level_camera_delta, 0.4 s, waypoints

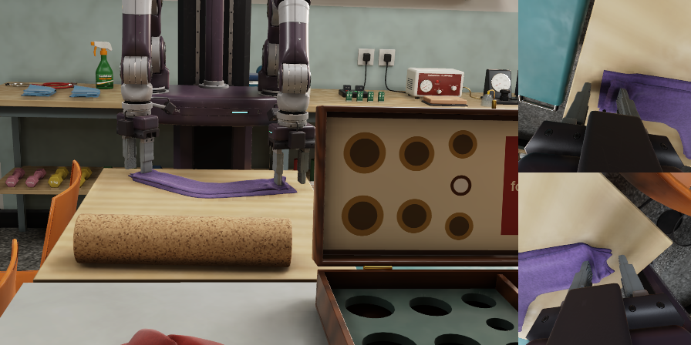R -274 385 1483, 0 100 -1, -78 1 63, 46. L 82 384 1405, 0 100 1, -96 1 -28, 46. Base. Camera 1211, 1 26 97, 100 -3 0

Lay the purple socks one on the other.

R518486484500500500496 L488480500500500500503 B500500500
